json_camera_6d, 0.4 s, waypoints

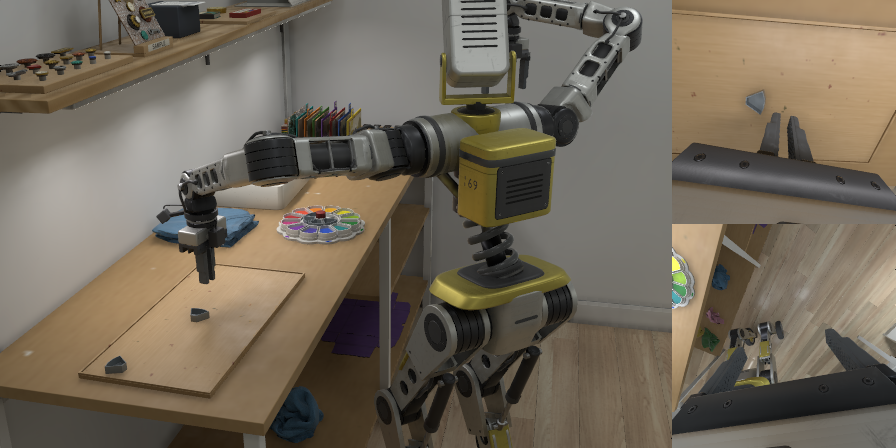R 434 -355 2098, 2 93 36, 88 -19 43, 110. L -275 111 1732, 3 93 36, 44 -34 83, 12. Base. Camera 1588, -2 -93 -36
{"right": {"position": [0.434, -0.355, 2.098], "rotation": [-0.467, -0.309, 0.828, 0.884, -0.185, 0.429], "gripper": 0.110}, "left": {"position": [-0.275, 0.111, 1.732], "rotation": [-0.899, -0.136, 0.417, 0.438, -0.335, 0.834], "gripper": 0.012}, "base": [0.000, 0.000, 0.000]}

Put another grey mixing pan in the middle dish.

{"right": {"position": [0.434, -0.355, 2.098], "rotation": [-0.467, -0.309, 0.828, 0.884, -0.186, 0.429], "gripper": 0.110}, "left": {"position": [-0.287, 0.149, 1.712], "rotation": [-0.920, -0.121, 0.373, 0.392, -0.337, 0.856], "gripper": 0.012}, "base": [0.001, 0.000, 0.000]}
